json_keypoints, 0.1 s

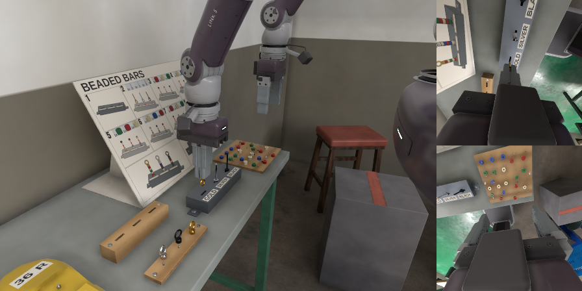R 439 -220 171, 1 0 -100, -1 -100 0, 94. L 490 57 84, 1 0 -100, -100 0 -1, 3. Base. Camera 206 540 389, 42 -82 -40, -89 -46 1
{"right": {"points": [438.2, -220.2, 291.3, 439.5, -163.2, 171.3, 438.5, -277.2, 171.3]}, "left": {"points": [488.6, 57.2, 203.7, 478.4, 57.2, 83.5, 501.3, 57.1, 83.8]}, "base": [0.0, 0.0, 0.000]}

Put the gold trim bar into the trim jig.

{"right": {"points": [438.4, -220.0, 291.3, 439.6, -163.1, 171.2, 438.6, -277.1, 171.3]}, "left": {"points": [487.4, 57.2, 199.8, 478.7, 57.4, 79.7, 498.7, 57.3, 79.9]}}
